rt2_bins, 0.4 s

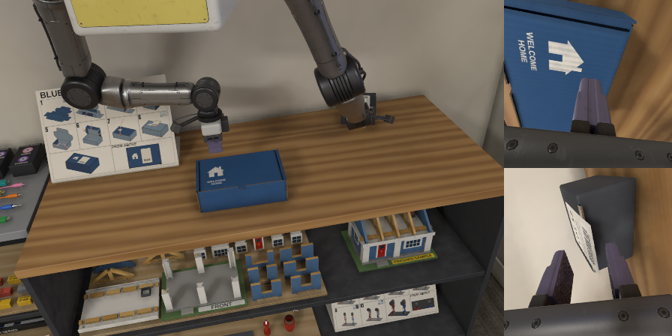R 508 -426 89, 94 -5 -35, -35 2 -94, 40. L 175 -12 137, 0 0 -100, 96 27 0, 0. Base. Camera -866 -370 824, 79 19 -58, 17 -98 -9

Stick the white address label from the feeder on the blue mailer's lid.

0 138 128 127 128 127 128 147 128 128 128 128 128 128 255 128 128 128
